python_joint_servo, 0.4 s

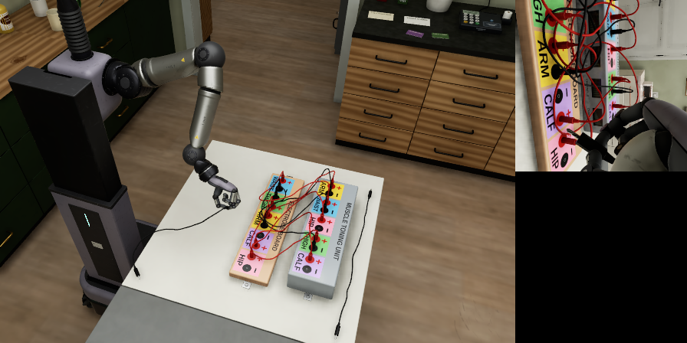R joints -26 121 75 124 -21 53 2, -123 -553 133, -53 -21 -82, 28 -96 6, 1, tips 15 29 90, 16 47 91, 5 38 53, -9 36 47. Torso joints 824. Base. Camera -954 -944 1185, 68 24 -69, 34 -94 1
arm.servo_j([-0.448, 2.120, 1.315, 2.158, -0.362, 0.919, 0.040])
arm.gripper.move(0.001)
arm.move_thumb(0.015, 0.029, 0.090)
arm.move_index(0.016, 0.047, 0.091)
arm.move_middle(0.005, 0.038, 0.053)
arm.move_ring(-0.009, 0.036, 0.047)
torso.move(0.824)
base.move(0.000, 0.000, 0.000)

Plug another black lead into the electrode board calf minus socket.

arm.servo_j([-0.660, 2.060, 1.640, 1.916, 0.098, 0.777, -0.440])
arm.gripper.move(0.000)
arm.move_thumb(0.017, 0.044, 0.082)
arm.move_index(0.018, 0.033, 0.082)
arm.move_middle(0.005, 0.037, 0.052)
arm.move_ring(-0.009, 0.037, 0.047)
